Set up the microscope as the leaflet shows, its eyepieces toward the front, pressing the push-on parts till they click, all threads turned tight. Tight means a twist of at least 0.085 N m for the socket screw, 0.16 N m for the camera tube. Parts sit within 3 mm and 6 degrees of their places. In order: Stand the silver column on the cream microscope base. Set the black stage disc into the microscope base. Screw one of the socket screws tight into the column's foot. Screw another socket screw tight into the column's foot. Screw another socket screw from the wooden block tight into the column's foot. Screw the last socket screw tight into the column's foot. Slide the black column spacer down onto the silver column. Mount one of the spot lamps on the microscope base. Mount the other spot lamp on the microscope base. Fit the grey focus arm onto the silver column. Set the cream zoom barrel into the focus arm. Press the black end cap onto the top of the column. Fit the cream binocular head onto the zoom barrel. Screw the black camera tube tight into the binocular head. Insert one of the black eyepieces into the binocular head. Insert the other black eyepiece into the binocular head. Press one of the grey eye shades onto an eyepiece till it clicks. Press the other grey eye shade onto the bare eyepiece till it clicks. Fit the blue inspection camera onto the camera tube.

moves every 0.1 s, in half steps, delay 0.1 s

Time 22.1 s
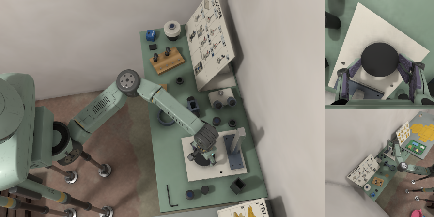C564 R516812339500600500440500580093e445746395

R500510500
R500510500
hold
hold
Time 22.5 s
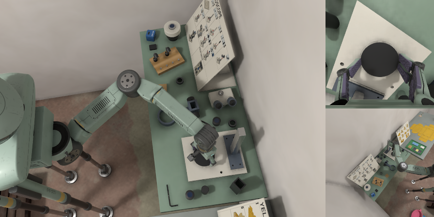C564 R516814339500600500440500580093e445747395

hold
R500504500501500498514
hold
hold
hold
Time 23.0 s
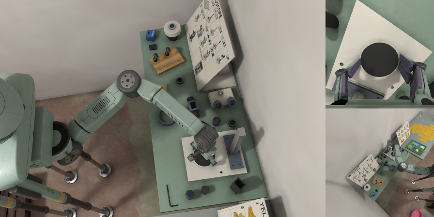C564 R516814339500600500440500580106e445747395

hold
hold
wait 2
R500484500
R498468504500498500460
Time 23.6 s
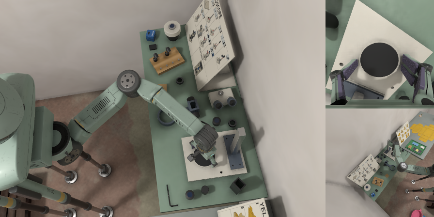C564 R516813339500600500440500580107e445746395

R490450522498488499460
R482446542499478502460
R473450567499470502460
R467464581500466500460
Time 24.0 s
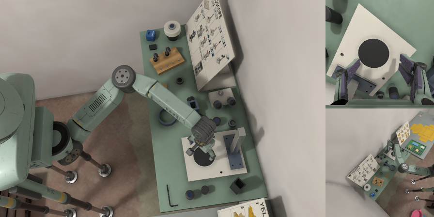C564 R512802349500600500427500569085e439741399

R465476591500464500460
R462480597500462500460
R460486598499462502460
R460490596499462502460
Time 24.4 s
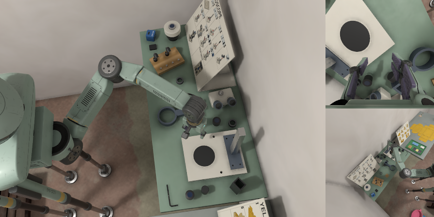C564 R505799366501600499413501550053e425738410

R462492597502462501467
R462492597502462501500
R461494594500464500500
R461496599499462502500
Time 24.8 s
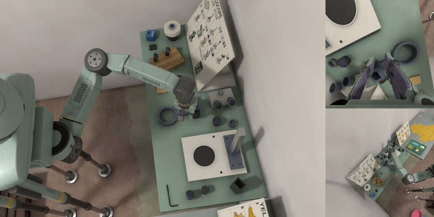C564 R496797388501600500402501521020e411736417

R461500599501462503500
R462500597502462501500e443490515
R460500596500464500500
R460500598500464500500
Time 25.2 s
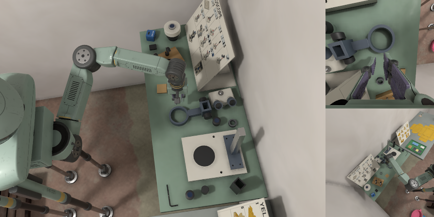C564 R488797409500600499400500495020e399735420

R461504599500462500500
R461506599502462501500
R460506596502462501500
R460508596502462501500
